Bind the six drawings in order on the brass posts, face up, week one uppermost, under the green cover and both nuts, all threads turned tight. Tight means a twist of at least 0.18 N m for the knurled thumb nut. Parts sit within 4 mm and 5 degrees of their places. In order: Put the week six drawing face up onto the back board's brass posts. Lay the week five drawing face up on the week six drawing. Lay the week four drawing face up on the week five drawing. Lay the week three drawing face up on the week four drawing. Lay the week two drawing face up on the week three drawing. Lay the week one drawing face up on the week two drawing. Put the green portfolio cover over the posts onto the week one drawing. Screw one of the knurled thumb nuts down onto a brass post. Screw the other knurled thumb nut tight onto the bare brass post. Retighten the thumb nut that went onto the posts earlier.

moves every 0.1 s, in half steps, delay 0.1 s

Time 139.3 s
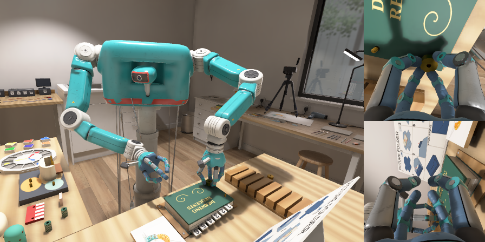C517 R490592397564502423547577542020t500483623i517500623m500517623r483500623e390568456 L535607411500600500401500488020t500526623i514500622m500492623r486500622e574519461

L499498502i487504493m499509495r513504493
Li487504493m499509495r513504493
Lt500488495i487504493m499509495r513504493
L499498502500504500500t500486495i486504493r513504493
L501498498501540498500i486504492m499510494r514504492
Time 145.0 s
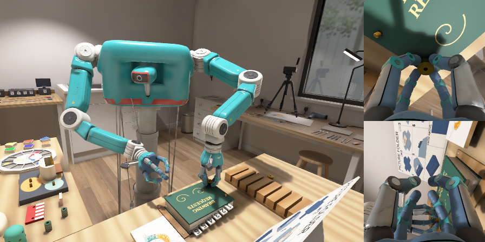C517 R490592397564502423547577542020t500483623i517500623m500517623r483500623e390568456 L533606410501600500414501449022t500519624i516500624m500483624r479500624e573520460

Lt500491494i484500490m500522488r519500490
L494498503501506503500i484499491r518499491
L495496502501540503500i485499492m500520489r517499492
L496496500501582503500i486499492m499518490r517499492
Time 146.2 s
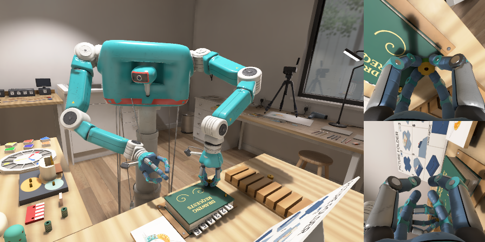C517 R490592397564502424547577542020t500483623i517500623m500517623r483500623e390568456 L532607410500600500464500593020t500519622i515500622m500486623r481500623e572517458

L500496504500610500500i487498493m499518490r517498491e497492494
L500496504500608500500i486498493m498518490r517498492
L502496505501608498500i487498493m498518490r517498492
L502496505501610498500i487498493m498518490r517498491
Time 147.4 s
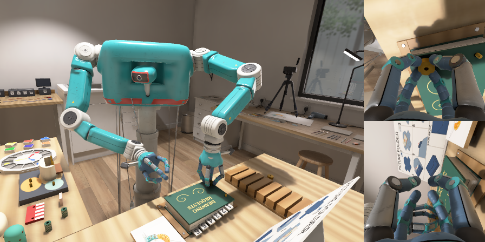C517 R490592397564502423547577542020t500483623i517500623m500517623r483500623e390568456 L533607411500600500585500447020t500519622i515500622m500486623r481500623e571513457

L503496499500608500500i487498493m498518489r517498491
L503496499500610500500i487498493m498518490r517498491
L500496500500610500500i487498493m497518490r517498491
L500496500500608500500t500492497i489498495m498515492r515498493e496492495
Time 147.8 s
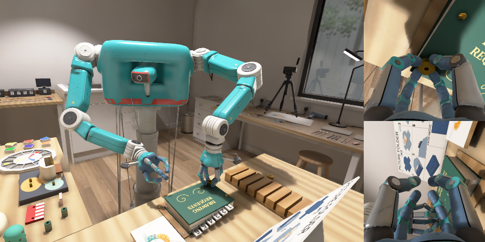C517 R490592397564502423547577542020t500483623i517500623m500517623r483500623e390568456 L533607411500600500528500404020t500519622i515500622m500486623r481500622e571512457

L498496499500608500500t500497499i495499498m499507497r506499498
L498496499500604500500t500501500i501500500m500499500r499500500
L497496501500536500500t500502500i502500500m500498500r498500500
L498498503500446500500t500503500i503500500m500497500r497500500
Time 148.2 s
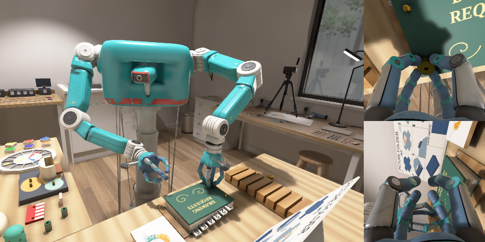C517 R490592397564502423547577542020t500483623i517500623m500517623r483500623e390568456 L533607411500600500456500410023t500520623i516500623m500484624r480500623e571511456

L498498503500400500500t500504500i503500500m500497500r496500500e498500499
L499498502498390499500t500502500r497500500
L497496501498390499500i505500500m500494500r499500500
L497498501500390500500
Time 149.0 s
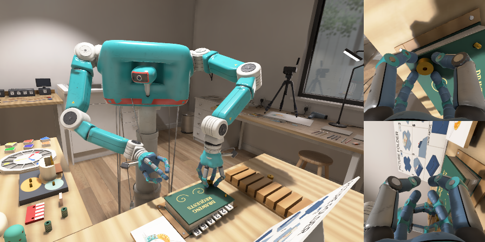C517 R490592397564502424547577542020t500483623i517500623m500517623r483500623e390568456 L533607411501600500590500455034t500524623i523500623m500476623r476500623e571513456

L501498503498388499500e500500500
L499498502498390499500
L498496499497390501500
L499498502499390502500
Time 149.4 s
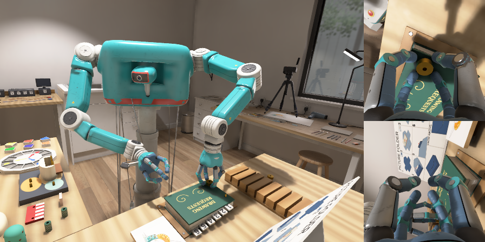C517 R490592397564502423547577542020t500483623i517500623m500517623r483500623e390568456 L533607411501600500588500547035t500524623i524500623m500476623r476500623e571514457

L501498503500390500500e501506503
L501498503498390499500
L499496502498390499500
L499498502500390500500e501506503
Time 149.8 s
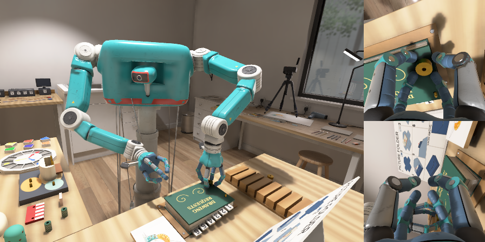C517 R490592397564502423547577542020t500483623i517500623m500517623r483500623e390568456 L533607411501600500524500597035t500525623i524500623m500476623r476500623e572516458

L500498500498390499500
L500496500498390499500
L499496502497390501500e504508505
L501498503497388501500
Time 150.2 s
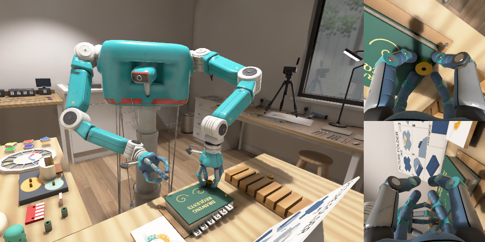C517 R490592397564502424547577542020t500483623i517500623m500517623r483500623e390568456 L533607411500600500444500583035t500525623i524500623m500476623r476500623e572517459

L499498502498388499500e501506503
L499498502500390500500
L500496500498390499500
L502496501498390499500t500498500i498500500m500503500r502500500e503506504
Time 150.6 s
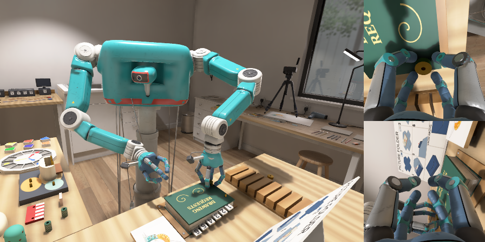C517 R490592397564502423547577542020t500483623i517500623m500517623r483500623e390568456 L533607411500600500403500523035t500525623i524500623m500476623r476500623e572518459

L499498502498390499500t500495500i495500500m500506500r504500500
L499498502498392499500
L499498502499428502500t500495500i495500500m500506500r505500500
L499496502499472502500t500495500i495500500m500506500r505500500
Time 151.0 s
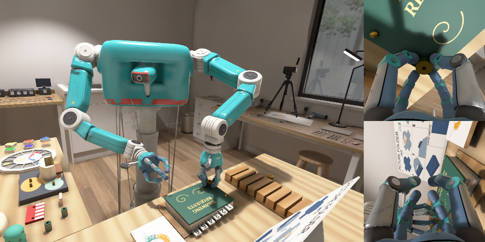C517 R490592397564502423547577542020t500483623i517500623m500517623r483500623e390568456 L533607411500600500417500444025t500520623i520500623m500481624r479500623e573521461

Li499500500m500506500r505500500
Lt500501500m500501499r505500500
L501498503500504500500r505500500
L501498503500538500500t500495498i492500497m500509496r505500498e497490494
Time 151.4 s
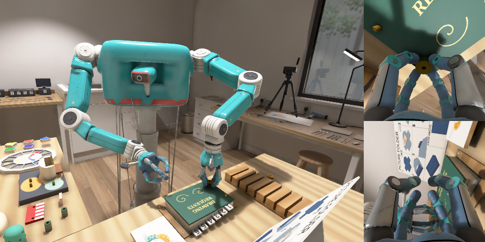C517 R490592397564502423547577542020t500483623i517500623m500517623r483500623e390568456 L533607411500600500418500443024t500520624i520500624m500482624r483500624e573521461

L500498500501580498500t500490496i486500494m500515493r510500494
L500498500500602500500i487500495m500513495
L500496500502608501500t500491496i487500494m500514494r511500494
L500496500502610501500t500491496e497490494
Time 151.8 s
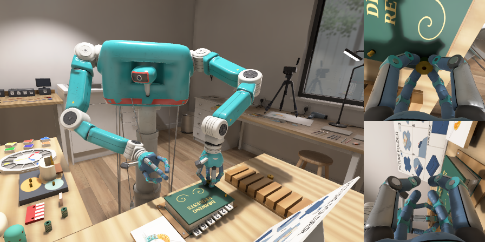C517 R490592397564502423547577542020t500483623i517500623m500517623r483500623e390568456 L533607411500600500400500509020t500518623i518500623m500484623r484500622e573519460

L498496499500610500500
L497496501500608500500m500514493
L499496502502610501500t500490496i487500494m500515493r512500494e497492496
L499496502502610501500
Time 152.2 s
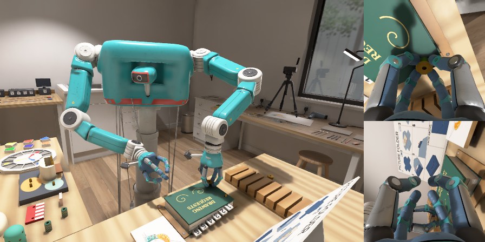C517 R490592397564502423547577542020t500483623i517500623m500517623r483500623e390568456 L533607411500600500440500580020t500518623i518500623m500484623r484500623e572517459

L500496500500608500500
L499496502500608500500t500490495i486500494e495490493
L499496502503610499500t500489495m499516492
L499496502503610499500m499516492r513500494
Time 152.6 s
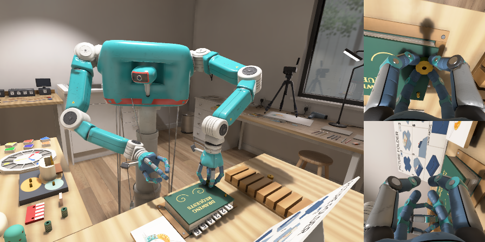C517 R490592397564502424547577542020t500483623i517500623m500517623r483500623e390568456 L533607410500600500508500600020t500518623i518500623m500484623r484500623e572516458

L499496502500610500500i485500493m499517492
L501496503500610500500m499517492e499492497
L501496503500608500500t500488494m499517491r513500493
L499496502503608499500i484500492m499518491r514500493
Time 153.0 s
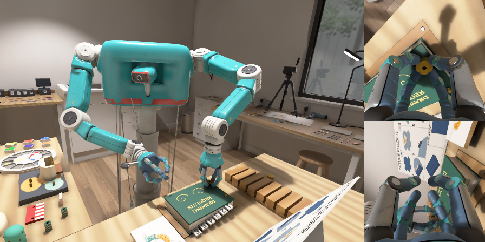C517 R490592397564502424547577542020t500483623i517500623m500517623r483500623e390568456 L533607410500600500585500553020t500518623i518500623m500484623r484500623e571514457

L499496502503610499500m499518490e494494494
L499496502500610500500m499518490
L499496502500610500500i483500492m499519490
L501496503500608500500t500487494m498518490e497494496
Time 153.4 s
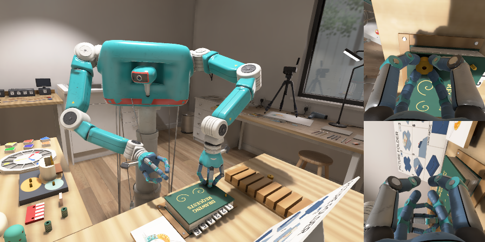C517 R490592397564502424547577542020t500483623i517500623m500517623r483500623e390568456 L532607411500600500596500472020t500518623i518500623m500484623r484500623e571514456

L502496501500608500500m498518490
L502496501502610501500m498519490
L502496501502610501500m498519490
L499496502500608500500m498519490e497492496
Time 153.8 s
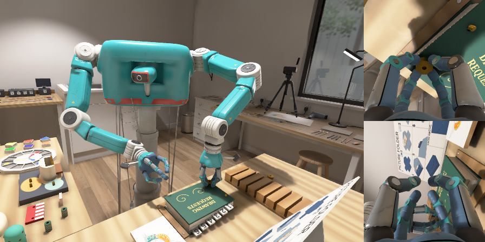C517 R490592397564502423547577542020t500483623i517500623m500517623r483500623e390568456 L532607411500600501554501416020t500517623i518500623m500484623r484500623e570513456

L499496502500608500500t500489495i486500493m498516492r512500494
L500496500500610500500t500495498i494500498m499507497r505500498
L500496500500604500500t500501500i501500500m500499500r499500500
L499496502500534500500t500502500i502500500m500498500r498500500e496496495
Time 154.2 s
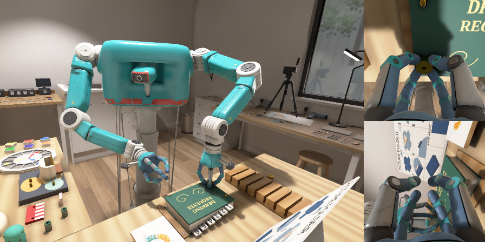C517 R490592397564502424547577542020t500483623i517500623m500517623r483500623e390568456 L533607411500600500475500403021t500518623i518500623m500484624r484500623e570512456

L499498502500444500500t500503500i503500500m500497500r497500500
L500498500498396499500t500504500i503500500m500497500r496500500
L501498503498384499500t500505500i505500500m500493500r494500500
L501498503498384499500i503500500m500495500e503502504
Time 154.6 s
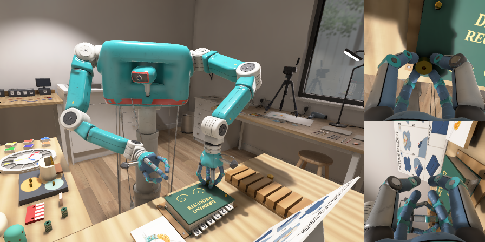C517 R490592397564502423547577542020t500483623i517500623m500517623r483500623e390568456 L533607410501600500516500401028t500522624i522500624m500480624r480500623e570512456

L499498502498384499500m500496499
L498496499498384499500e498502499
L499498502499384502500
L501498503499386502500
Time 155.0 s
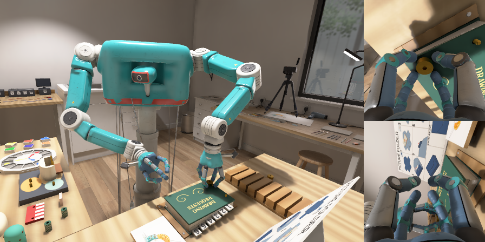C517 R490592397564502424547577542020t500483623i517500623m500517623r483500623e390568456 L533607410501600500586499450035t500525624i524500624m500476623r476500623e570513456

L501498503498386499500e503502504
L500496500498384499500
L497496501498384499500
L501498503498384499500e500502500
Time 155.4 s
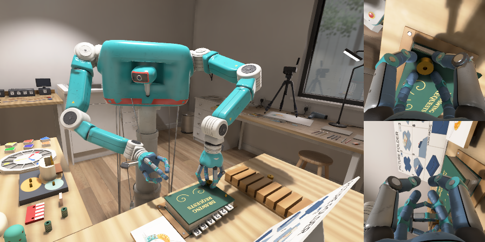C517 R490592397564502423547577542020t500483623i517500623m500517623r483500623e390568456 L533607410500600500594500534036t500525624i524500624m500476623r476500623e571514457

L501498503500384500500
L499496502499384502500
L499498502497386501500
L499498502498386499500e501504503
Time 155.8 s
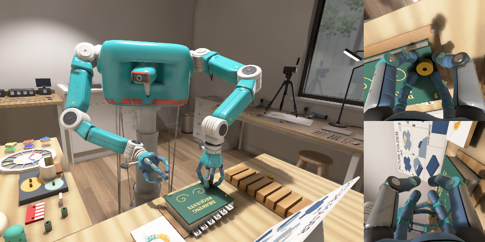C517 R490592397564502424547577542020t500483623i517500623m500517623r483500623e390568456 L533607411500600500523500597036t500525624i524500624m500476623r476500623e572516458

L500496500498384499500
L500496500498384499500
L501498503500384500500e503508504
L501498503500384500500
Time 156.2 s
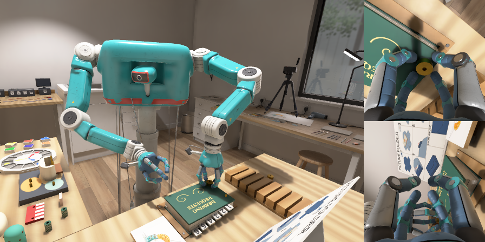C517 R490592397564502423547577542020t500483623i517500623m500517623r483500623e390568456 L533607411501600500449500586036t500525624i524500624m500476623r476500623e572517458

L499496502498386499500
L499498502498386499500e501506503
L499498502497384501500t500496499i496500499m500502500r502500500
L497498501497384501500t500494499i494500499m500504500r505500500
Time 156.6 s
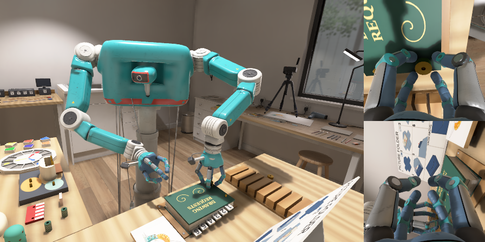C517 R490592397564502423547577542020t500483623i517500623m500517623r483500623e390568456 L533607411500600501401500516035t500525624i524500624m500476623r476500623e572518459

L499498502498388499500t500494500e499510502
L500496500498424499500t500495500i495500500m500504500r505500500
L501496503500470500500t500496500i501500500m500504500r505500500
L501498503t500495500i501500500m500504500r505500500
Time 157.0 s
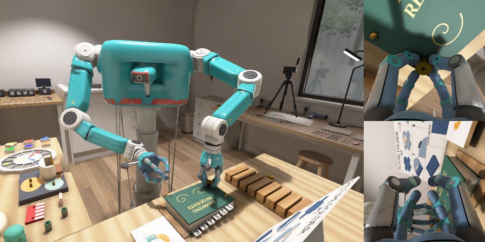C517 R490592397564502423547577542020t500483623i517500623m500517623r483500623e390568456 L533607410500600500413500451024t500518623i519500623m500480623r482500623e573520460

Lt500499500m500505500r505500500
L499498502500504500500t500498499i497500499m500502499r502500499
L501498503500538500500t500494497i491500497m500508496r508500496
L502498501500584500500t500489494i485500493m500514492r514500492
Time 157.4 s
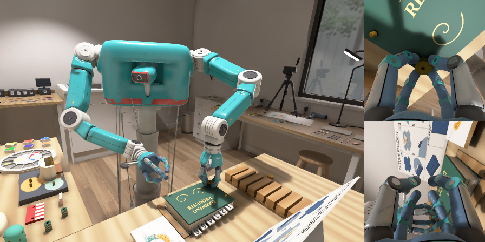C517 R490592397564502424547577542020t500483623i517500623m500517623r483500623e390568456 L533607411500600500408500461022t500517623i519500623m500482623r484500623e573520460

L502498501500608500500t500488494i483500492m500516492r516500491e497488494
L502496501500614500500t500490495i487500494m500513494r514500493
L502496501500614500500t500492497i490500496m500510496r511500495
L502496501502614501500
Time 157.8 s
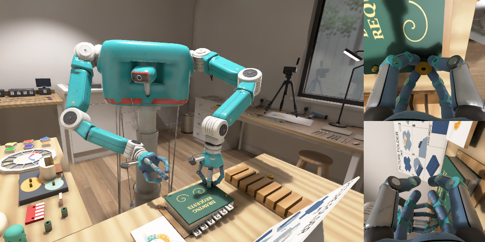C517 R490592397564502423547577542020t500483623i517500623m500517623r483500623e390568456 L533607411500600500406500533020t500516623i518500622m500482622r484500623e572518459

L500496500503614499500e495490493
L500496500501614498500t500492496
L500496500500614500500
L500498500502614501500e497492496
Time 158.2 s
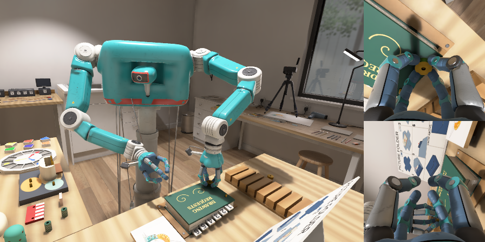C517 R490592397564502424547577542020t500483623i517500623m500517623r483500623e390568456 L533607411501600500474500597021t500516623i518500623m500482623r484500623e572516458

L500496500502614501500
L498496499500614500500
L498496499500614500500e496492495
L498496499502614501500t500491496i489500495m500511495r512500494
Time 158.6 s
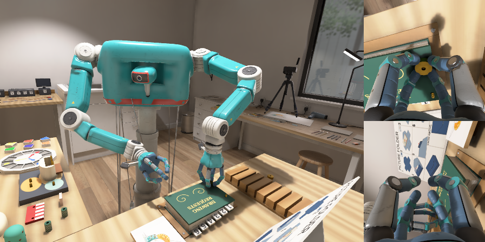C517 R490592397564502423547577542020t500483623i517500623m500517623r483500623e390568456 L533607410500600500548500588021t500516623i518500623m500482623r484500623e572515458

L498496499502616501500
L497496501500614500500
L497496501500614500500t500492496i490500496r511500495e496492495
L497496501501614498500
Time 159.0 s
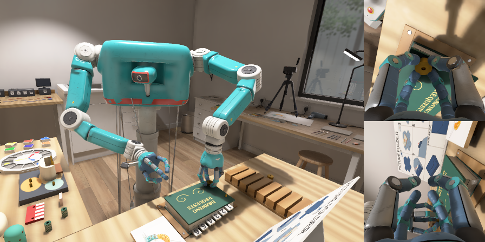C517 R490592397564502423547577542020t500483623i517500623m500517623r483500623e390568456 L533607410500600500598500520021t500516623i518500623m500482623r484500623e571515457

L499496502501614498500
L499496502502614501500m499510495
L499496502502614501500e497492496
L499496502500614500500
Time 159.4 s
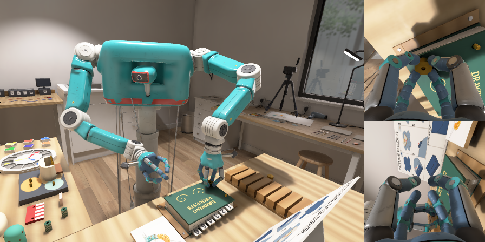C517 R490592397564502424547577542020t500483623i517500623m500517623r483500623e390568456 L533607410500600500579500438021t500516623i518500623m500482623r484500623e570514456

L501496503500614500500
L501496503502614501500t500493497i491500496m499509496r509500496
L500496504503614499500t500497499i496500499m500504499r504500499e494494494
L500496504501608498500t500501500i501500500m500499500r499500500
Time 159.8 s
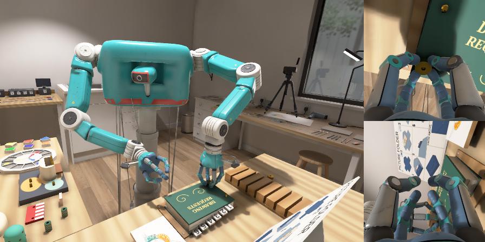C517 R490592397564502423547577542020t500483623i517500623m500517623r483500623e390568456 L533607410500600501504501400021t500516623i518500623m500482623r484500623e570513456

L501498503500536500500t500502500i502500500m500498500r498500500
L499498502499444502500t500503500i503500500m500497500r497500500
L501498503498398499500t500504500i504500500m500496500r496500500e500502500
L502498501498386499500t500505500i505500500m500495500r494500500
